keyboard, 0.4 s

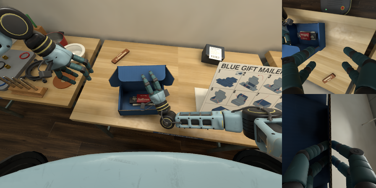R 27 427 335, -45 -47 76, 2 -86 -52, 0, tips 19 -5 129, 19 8 131, -19 7 130, -19 -6 130. L -235 376 294, 34 94 -1, -94 34 -1, 58, tips 18 37 131, 19 -37 131, -19 -37 131, -19 37 131. Base. Head 0 60. Camera 631, 0 87 49, 100 0 0

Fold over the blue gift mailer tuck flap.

R> d10 r15 s22 k19 l1 z15 thumb 0 -24 7 index 0 34 12 middle 0 32 12 ring 0 -33 12 L> d65 r9 w17 k13 e5 l3
